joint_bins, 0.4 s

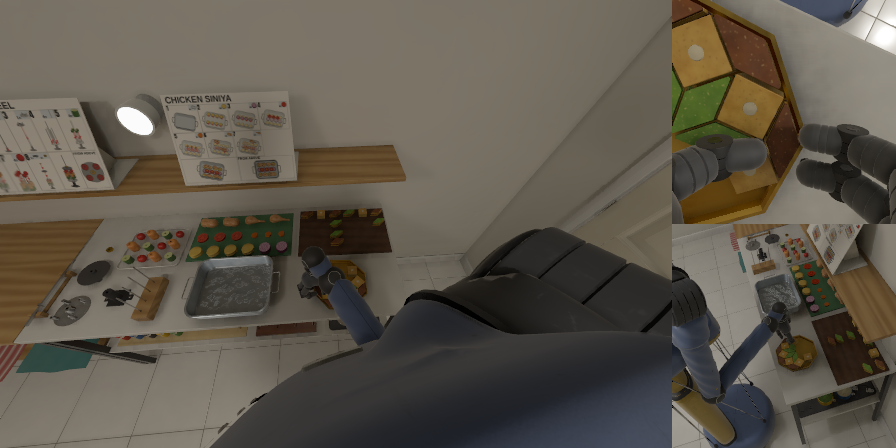R joints -13 0 -9 120 -6 -107 -70, 477 -150 42, 0 0 -100, 10 100 0, 23, tips 0 -25 158, 15 20 160, -15 21 161. Torso joints 931. Base. Head -29 52. Camera 119 -40 950, 54 -30 -78, -48 -88 0

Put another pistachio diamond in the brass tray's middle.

135 125 150 126 140 123 133 52 128 128 128 128 130 128 128 130 128 128 128 128 128 128 128
